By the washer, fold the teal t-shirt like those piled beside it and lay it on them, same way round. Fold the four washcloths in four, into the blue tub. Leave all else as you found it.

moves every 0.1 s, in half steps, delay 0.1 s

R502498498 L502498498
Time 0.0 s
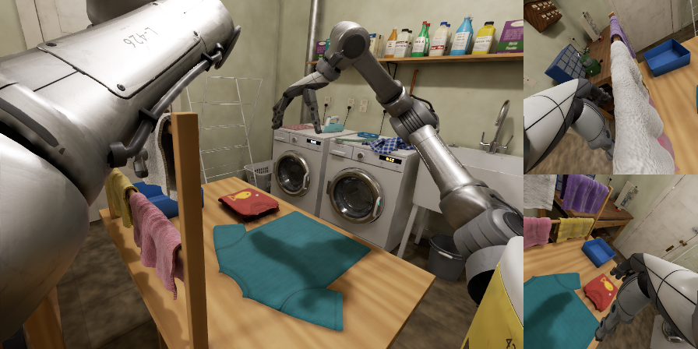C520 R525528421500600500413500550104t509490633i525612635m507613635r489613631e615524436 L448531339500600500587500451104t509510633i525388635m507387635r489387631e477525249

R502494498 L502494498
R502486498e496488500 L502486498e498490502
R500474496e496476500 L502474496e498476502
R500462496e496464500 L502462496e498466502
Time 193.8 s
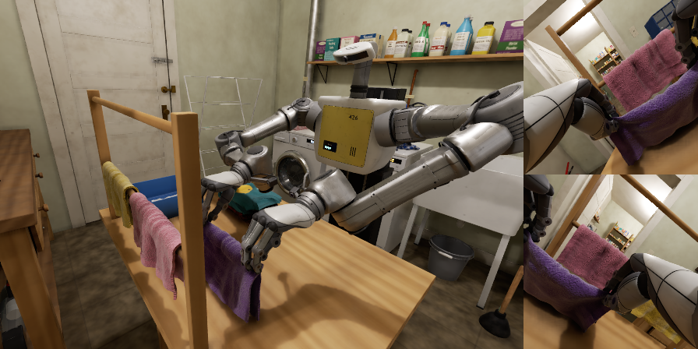C520 R468584387462584462441446440002t517540634i524556635m506558636r489549630e470563504 L500584350456584467567554551001t517459634i525442635m507442635r488445630e614511365

R541530541t502521492 L541530541t502482493e516522494
R539532539498500502500t502521492 L539532539500500502500t502482493e510524496
R537532535t502521492e506526514 L537532535t502482493
R537532535t502521492e506524514 L537532535498500502500t502482493
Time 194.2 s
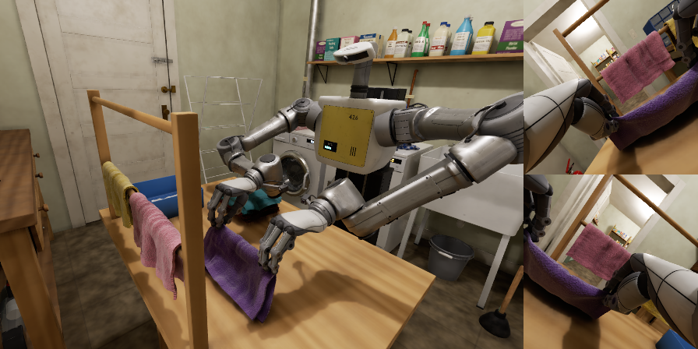C520 R478592395460582459443443441002t517540634i524556635m506558636r489549630e471571509 L510592358455582466565557550001t517459634i525442635m507442635r488445630e618516363

R535530533t502521492e508526514 L535530533t502482493
R533532533500500500500t502521492e510528514 L533532533t502482493
R531532531t502521492e510526512 L531532533t502482493
R529532531t502521492e510526512 L529532531t502482493
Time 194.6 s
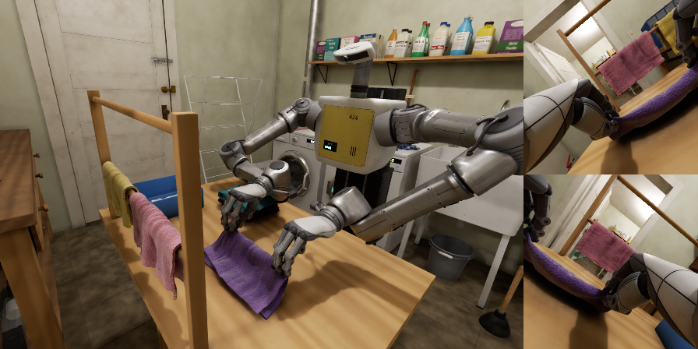C520 R485599402460582459443443441002t517540634i524556635m506558636r489549630e473577513 L517599365454582465565558549001t517459634i525442635m507442635r488445630e620521363

R527528529t502521492e510524510 L527530527t502482493
R527526527500500500500t502521492e510522510 L527526525t502482493
R525522525t502521492e510520508 L525522525t502482493
R524520523t502521492e510518508 L523518525t502482493
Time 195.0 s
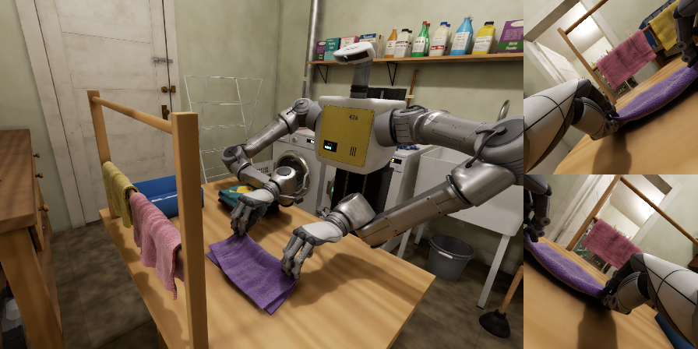C520 R491605407460582459443443441002t517540634i524556635m506558636r489549630e475582515 L523605370454582465565558550001t517459634i525442635m507442635r488445630e622526362

R522516522t502521492e508514506 L522516522t502482493
R520514520t502521492 L520512520t502482493e512524498
R512508514t502521492 L514508514t502482493e512524498
R506502506t502521492 Lt502482493
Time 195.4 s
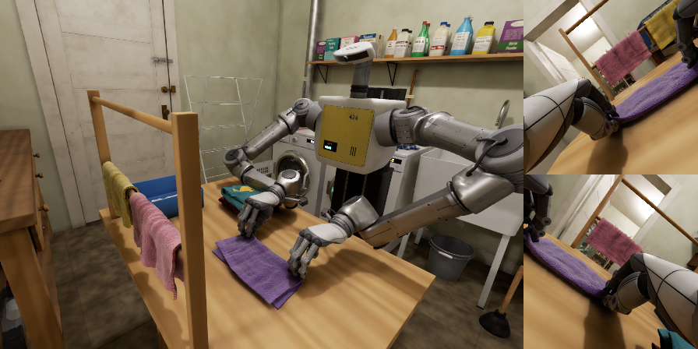C520 R495608410460582459443443441002t517540634i524556635m506558636r489549630e476584516 L527608373454582465565558550001t517459634i525442635m507442635r488445630e623529362

Rt502521492 Lt502482493
Rt502521492 Lt502482493
Rt502521492m500493497 Lt502482493
R500496504502500498500t501516494i499492497m500496498r500503500 L500496502502500496500t501486495i499508497m499503498r500497501
R500494504506500494500t500503498i500504499m501506499r500512501 L502494504506500492500t499499499i500496500m499494500r500489501
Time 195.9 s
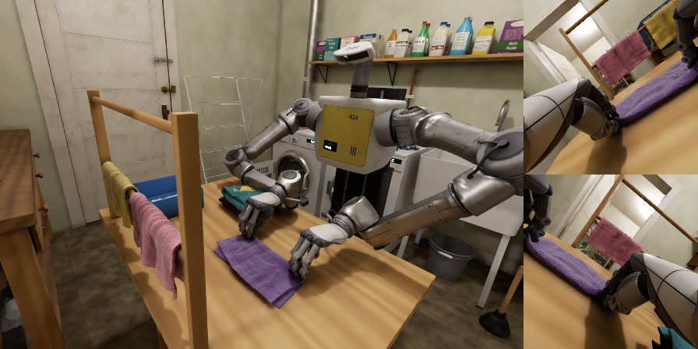C520 R495608411460582459443443441002t517540634i524556635m506558636r489549630e476585516 L527608373454582465565558550001t517459634i525442635m507442635r488445630e624530362

R502494504508500492500t498490500i500516501m501513500r500522502 L502492506506500490500t498511500i500486500m500487500r500488501
R504494504510500490500t498487500i500517500m500514499r500517501 L504494506508500490500t498514500i500484500m500486500r500485501
R506494506510500490500t498486501i500516500m500512501r500509499 L504494506508500490500t498514501i500486500m500489500r500489500
R508494508510500490500t499493500i500506499m500505500r500507499 L506494508508500490500t499506500i500494500r500492500
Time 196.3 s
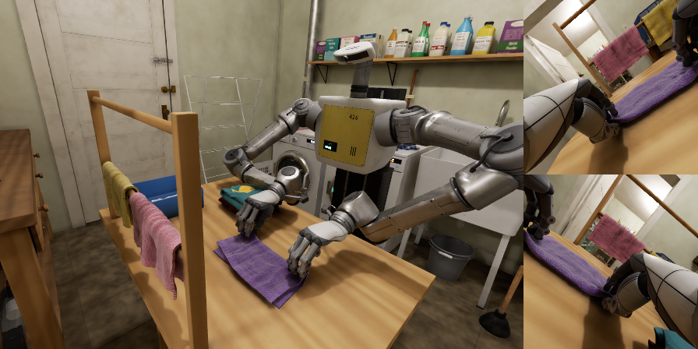C520 R496608411465587465439451438025t515530634i525572636m506571635r489569632e476584516 L528608374460587470569550553025t515470634i525428635m506429635r488430631e625526362

R506496508510500488500t500498500i500501500r500506500 L506494508510500486500t500502500
R506496508514500486500 L508496508512500482500i500501500e496466502
R508496510516500484500 L508498510514500480500e490462504
R512498512518500482500 L510498512514500480500
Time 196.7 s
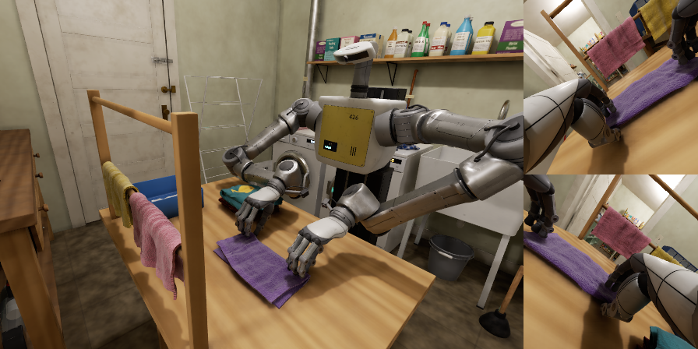C520 R497607413472592472436461434032t515526634i525575635m507575635r489575631e476583515 L529607375468592476573539556032t515473634i525425635m506425635r488425631e625522362

R512498512518500482500e498488486 L512498514514500480500
R514498512518500482500e498488486 L514496514516500478500
R514496512518500484500e500490488 L514494514514500480500e504480504
R514494514516500484500e502492488 L512492514512500482500e506486502
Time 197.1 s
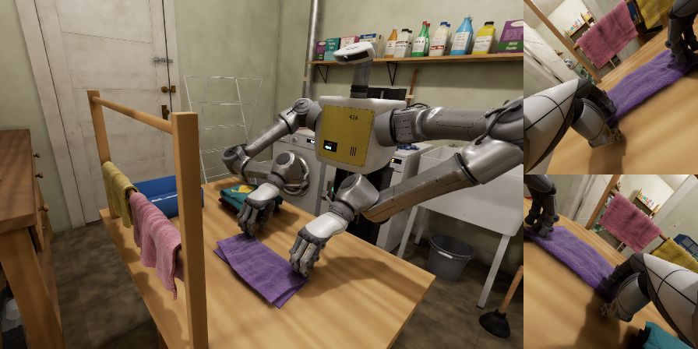C520 R500608415485598485432479430032t515526634i525575636m507575635r489575631e475581513 L532608378483598487578521559032t515474634i525426635m506425635r488425631e624514363

R516488514514500486500 L514488516512500484500
R514482516514500488500 L514482516510500484500
R508474512510496490500 L512476508506508488500
R502468506504488494500 L506472496504518494500
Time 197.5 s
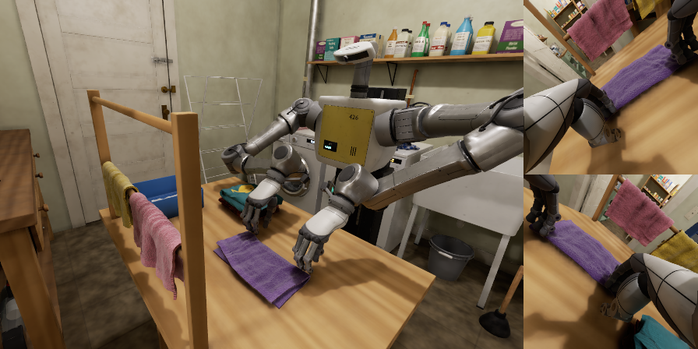C520 R504606418495600496430494429032t515526634i525575636m507575635r489575631e476579510 L536606381495600496579506560032t515474634i525426635m506425635r488425631e625509364

R496466502502482498500 L502472486502522498500
R494466502502480500500 L502472486500524498500
R494466502502480500500 L502472488500524498500e528486505
R496466502500480498500 L502472486500524498500e528490505
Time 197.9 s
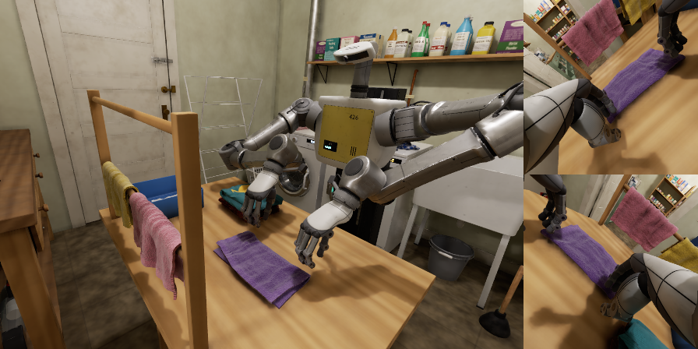C520 R504599419498600499440498420032t515526634i525575636m507575635r489575631e472574511 L537600379498600499589502546032t515474634i525426635m506425635r488425631e633503366

R496466502500480498500 L502474486500524500500e522482506
R494466502502480498500 L502472486500524500500e516480508
R494464502502480498500 L502472488500524498500e512480508
R496466502500482500500 L502474488502524498500e508480508
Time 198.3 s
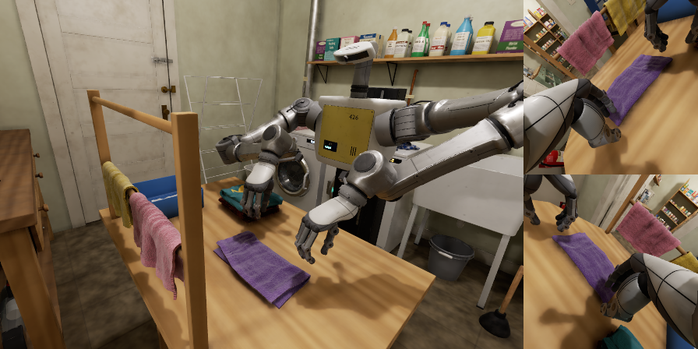C520 R503592419499600500452499413032t515526634i525575636m507575635r489575631e469569513 L537595376498600499595502531032t515474634i525426635m506425635r488425631e637500367

R496476504500488500500 L502480492500516498500e504488504
L500490498e500494500
R500496502 L500498502500502500500
hold
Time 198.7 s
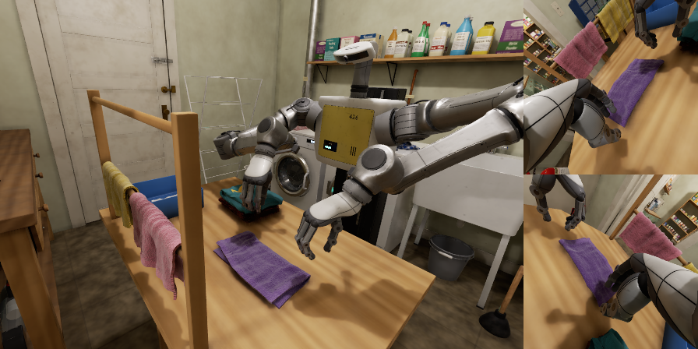C520 R502588419499600500460500408032t515526634i525575636m507575635r489575631e467565514 L538591374500600500598500520032t515474634i525426635m506425635r488425631e639497368

hold
R502498500500494500500 L496498494500504500500
R506498496498488502500 L490498486502510498500e478490502
R506500494498484502500 L484498480502514498500e474488501
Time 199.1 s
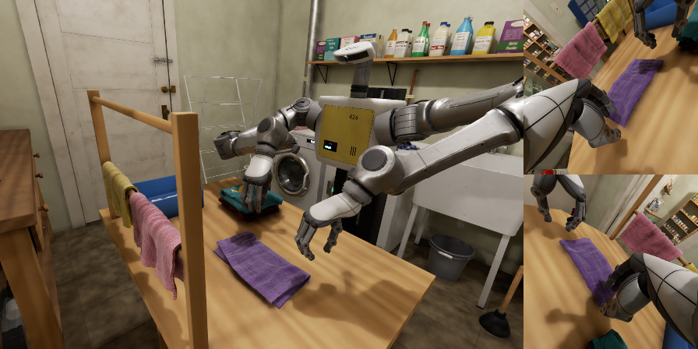C520 R502588418499600500462500407032t515526634i525575636m507575635r489575631e467565514 L537592372500600500599500517032t515474634i525426635m506425635r488425631e637496368

R508500492498482502500 L482498478502516498500e468486501
R510500488498480502500 L483498476504518498500e456474505
R510500486498480502500 L481498476504518498500e438458513
R510500486500482502500 L482496478504516498500e421446522
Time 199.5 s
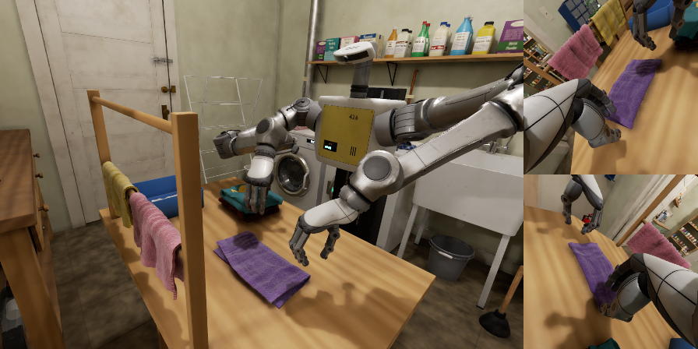C520 R504588416497600499476498403032t515526634i525575636m507575635r489575631e466564513 L533592367501600504600498504032t515474634i525426635m506425635r488425631e629490370

R510500488500484502500 L482496482500514500500e440468515
R510498488498484502500 L482496484500514500500
R514498482498480502500 L484498482502518498500
R519502474498476504500 L484498478504522498500
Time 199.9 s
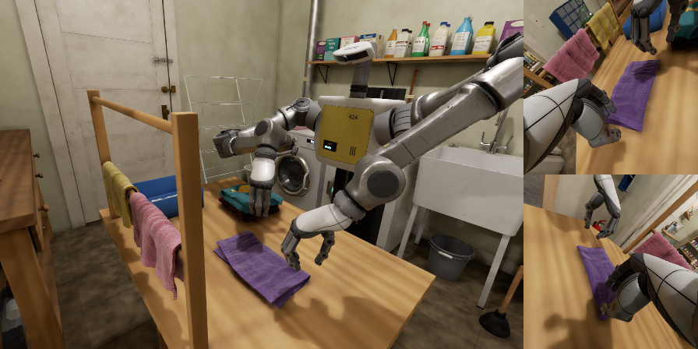C520 R506588412496600498488498401032t515526634i525575636m507575635r489575631e467563511 L529592362502600505600498493032t515474634i525426635m506425635r488425631e624492369

R521502470498474504500 L481498476506524498500
R521502468498472504500 L476498479506526498500
R523504466498470502500 L476498483506528498500
R525504465496470502500 L478496484504528498500
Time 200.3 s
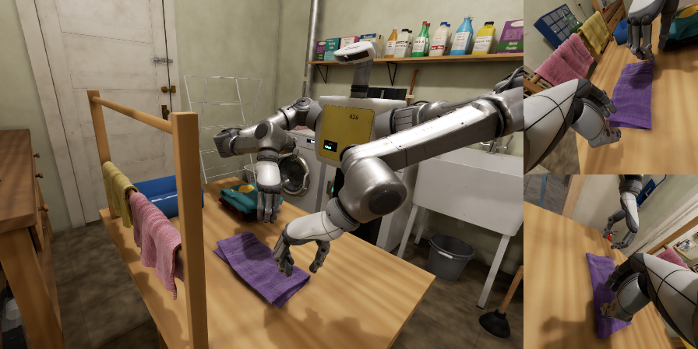C520 R510589405493600497509497400032t515526634i525575636m507575635r489575631e468561506 L524592357505599509597497474032t515474634i525426635m506425635r488425631e622506365

R525504463496470504500 L482498484504528498500
R527504461498470504500 L482498486506526498500
R531508453500472502500 L482502492506526500500
R535512443500472502500 L482506498504526504500
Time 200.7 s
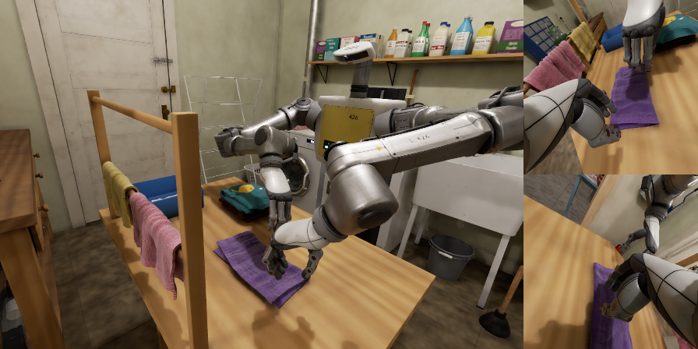C520 R515590397492599494528497404032t515526634i525575636m507575635r489575631e470559500 L521591354508599512590498457032t515474634i525426635m506425635r488425631e616512364

R539516437500472502500 L482514502504526504500e450538505
R542520433502472502500 L480520504504526504500e444538509
R537524437502474500500 L480524506504524504500
R533526445500476500500 L482528508504522504500
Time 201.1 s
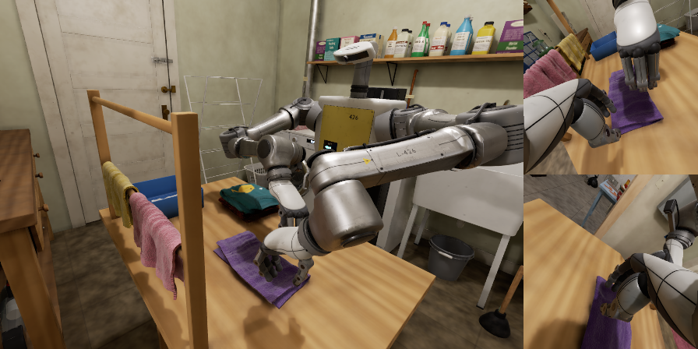C520 R524595381492599494550499414032t515526634i525575636m507575635r489575631e481555484 L516595353507599514579503438032t515474634i525426635m506425635r488425631e604522365

R527528459500476502500 L486530508504520504500
R521530470500478502500 L490530506502520504500
R512532482500484502500 L496532506500514502500
R506534492498490500500 L498532504500508500500
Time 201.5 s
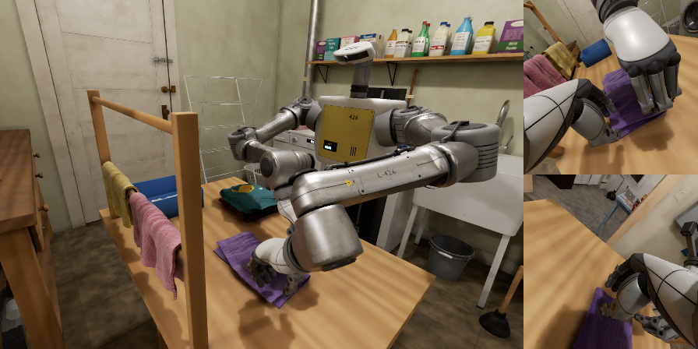C520 R529601373492599494563501422032t515526634i525575636m507575635r489575631e487555477 L514601354507599516570507428032t515474634i525426635m506425635r488425631e598528367

R504538500 L500534504500504500500
R500540502 L500536504
R500528504e506510500 L502526502e480518506
R502510504
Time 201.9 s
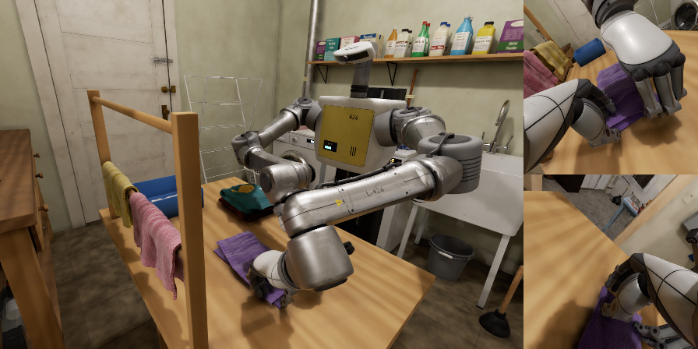C520 R530610371492599493566500425032t515526634i525575636m507575635r489575631e490558476 L513610354507598516567507426032t515474634i525426635m506425634r488425631e594535368

Lt500498500m500499501r500502500
R500508502 Lt500494499i499503499m500501500r500505500
Rt500501500i500498500m500499500r500499500 Lt501489498i499506499m500502500
R498508504t501504500i500495500m500496500r500495500 L500504504t501484496i499510498m500504500
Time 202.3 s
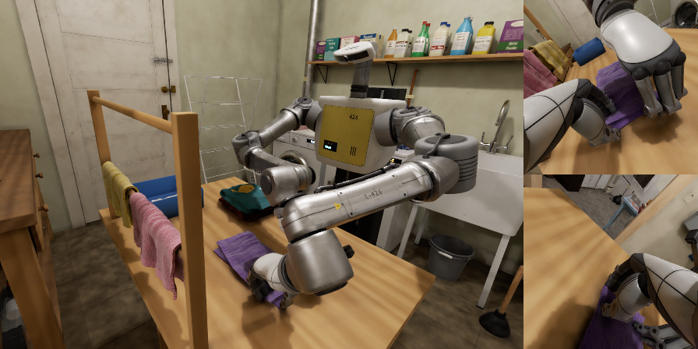C520 R530610371491599493566501425032t515526634i525575636m507575635r489575631e490558476 L513610354506599516566507426030t515472634i525426635m506425634r488427631e593534368

R496508506i500494500m500495500 L496504508t501485496i499509498m500505500r500502500
R496508508i500494500m500495500r500495500 L496502508t500489497i499508498m500505500r500503500
R496508508t500503501i500494500m500495500r500495500 L496502508t499493498i500506499m500504500r500503500
R496508508t500503501i500494500m500495500r500495500 L496502508t499495499i500505499m500503500r500503500
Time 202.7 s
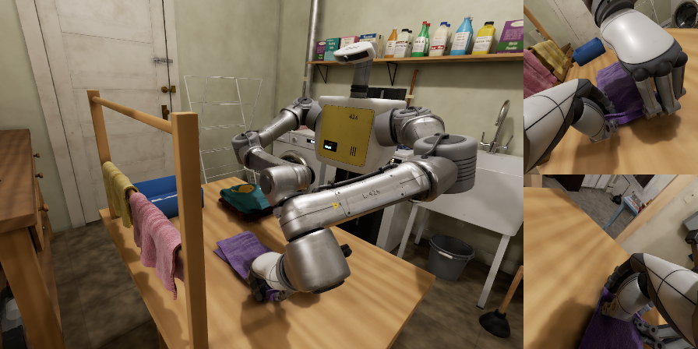C520 R529610372491599493566501425023t515529634i525568636m507569635r489570631e490558477 L512610355507599516566507426007t518456630i524435633m507431633r488431631e593535369

R496508508t500503501i500494500m500495500r500495500 L494502510t499494498i500506499m500503500r500503500
R496508510t501504500i500494499m500495500r500495500 L494502510t500493498m500503501r500503500
R496508510t501505500i500493499m500495500r500495500 L494502510t500492498i499506499m500502501
R496508510t501505500i500494500m500495500r500495500 L494502512t500492497i499506498m500502500r500502500
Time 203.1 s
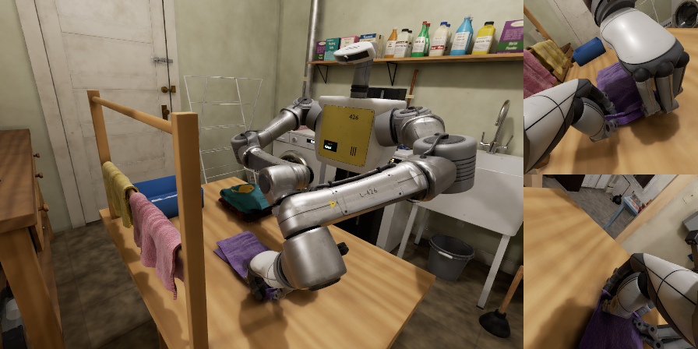C520 R528610373491599493566501425012t516534634i525561636m507563635r489563631e488558478 L511610357507599516567507426004t518457631i524437634m507435633r488435631e592534369

R498508510i500495500m500495500r500495500 L494502512t500490497i499507498m500502500r500503500
R498508508t501504500i499493499m500494500r500495500 Lt500490497i499508498
Rt501505500i499491498m500494499r500494500 L498502506t500490497
Rt501506500i499496499m500493499r500494500 Lt500490496m500503500r500501500
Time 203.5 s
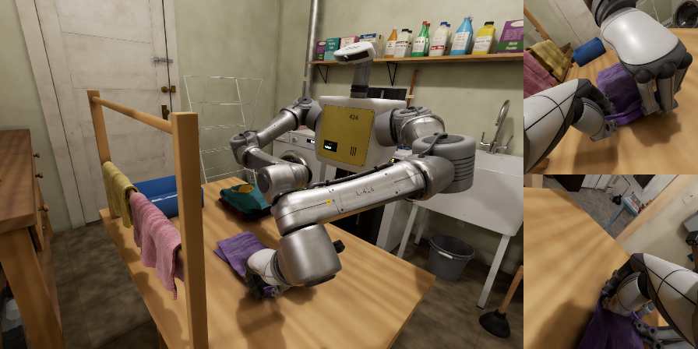C520 R528609373492599493566500425007t516536635i526559637m507560636r489558632e488558478 L510610358507599515567507426004t518456631i524437634m507436633r488438631e592534369

R498510506t501504499i499494498m500497498r500494499 Lt500489496i499508497r500501500
Rt502513496i497490496m499494497r500496499 Lt500489496
Rt502521493i497486495m499491496 Lt500488496i499509497m500503500r500501500
Rt503525491i496485494m499490496 Lt500488496
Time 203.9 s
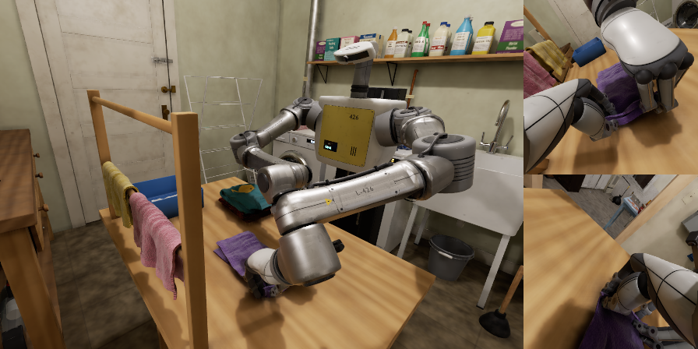C520 R528609373492599493566500425005t516536635i525556636m507558636r489553632e488558478 L510610358507599516567507426003t518457632i524438635m507436633r488439631e592534369

Rt503525491 Lt500488496r500501500
Rt503525492 Lt501488495m500504499r500501500
Rt503524492 Lt501487495r500501500
Rt503524492 Lt501487495
R500506506t503524492 L500500502t501487495
R498500506t503524492 L500494504t501487495
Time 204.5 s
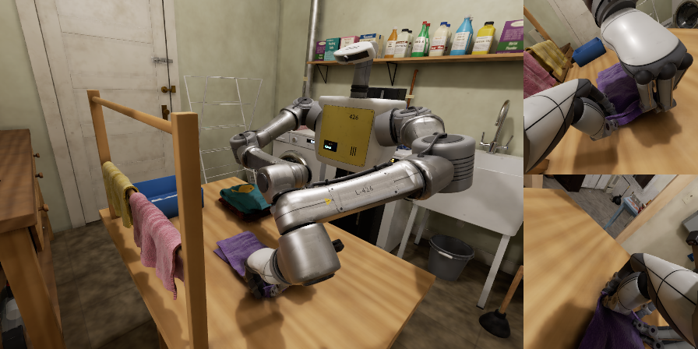C520 R528609373492599493566500425003t516538635i524557637m507557637r489553632e488558478 L510610358507599515567507426003t518456632i524438635m507437634r488440631e592534369

R498494506t503524492 L500488504t501487495
R498486508t503523491 L498482506t501487496i499510497
R496480508t503523491i497483493 L496478508t501487496r500501500
R496476510t503523491 L496476510t501487495
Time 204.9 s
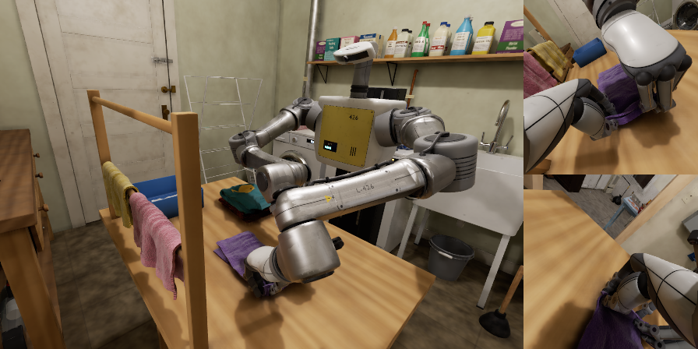C520 R527608374492599493566500425003t516538635i524557637m507557637r489552632e487558479 L510608358507599516567507426003t518456632i524438635m507436634r488440631e593533369

R496472510t503523492 L494472512t501486495i499511496m499506499r500502500
R494470512t503523492 L492470514498502498500t501486495e484482504
R488468518498500498500t503523492 L490466518494502496500t501486495m500506498e482476506
R484464522496500496500t503523492 L484462522494502494500t501485494i498512496r500501500e480474508
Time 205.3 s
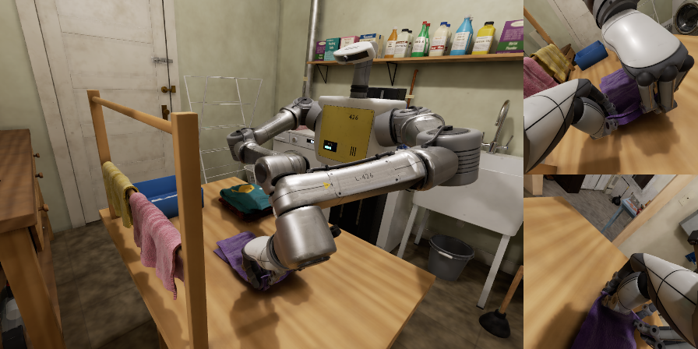C520 R526602376492599493566500425003t516538635i525557637m507557637r489552632e483555481 L508602360508599514566505425002t518456633i525438635m506437635r488442631e592528369

R479460528496500496500t503523492 L479460528494500494500t501485494m500506497e476476509
R477460532496500496500t503523492 L475460531492500494500t501485494e474472513
R475470535496498496500t503523492 L475470535492502494500t501485494r500501500e472478515
R473472533496498496500t503523492 L473472535492502494500t501484494
